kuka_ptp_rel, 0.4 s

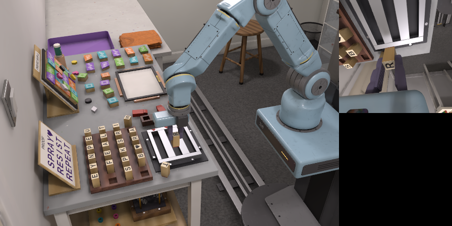R joints -8 31 5 103 -17 52 -91, 558 99 91, 3 1 -100, -100 -3 -3, 20. Torso joints 504. Base. Camera 779 939 794, -18 -79 -58, -97 25 -3

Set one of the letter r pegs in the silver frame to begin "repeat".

PTP_REL {A1 0.95, A2 -4.33, A3 0.63, A4 10.61, A5 1.86, A6 -6.22, A7 1.70}
GRIP(0.0)
